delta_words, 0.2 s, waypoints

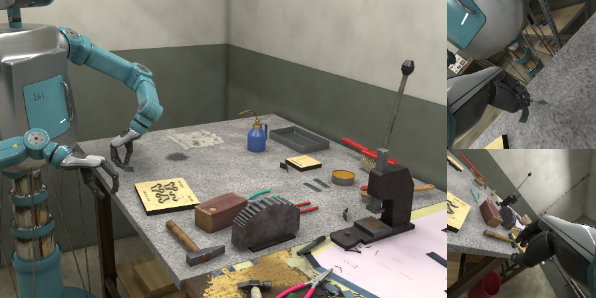R -305 574 1187, 45 88 -13, 88 -46 -9, 24, tips 15 27 124, 24 67 125, 7 66 125. L -350 667 1606, 0 100 0, 93 0 36, 0, tips 15 -39 124, 24 -51 125, 6 -50 126. Base. Camera 717, 1 35 94, 100 -2 0

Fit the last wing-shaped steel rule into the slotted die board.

R right 0 open 1t500501500i500500500m500500500 L right 1 up 4 near 1 ccw 1t501492497i499504499m500504498 B500500500
